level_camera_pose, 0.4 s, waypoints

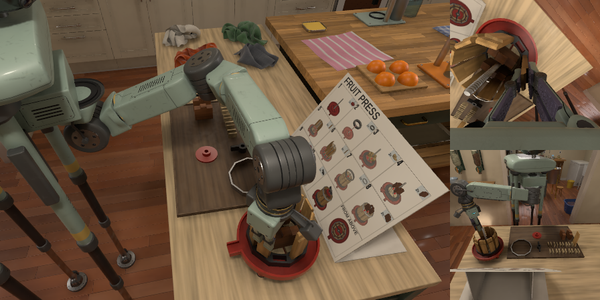R 86 543 293, 3 99 11, -63 10 -77, 11. Base. Camera 702, 0 71 70, 100 0 0
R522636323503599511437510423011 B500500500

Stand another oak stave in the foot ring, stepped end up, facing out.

R522638326499600501437501423000
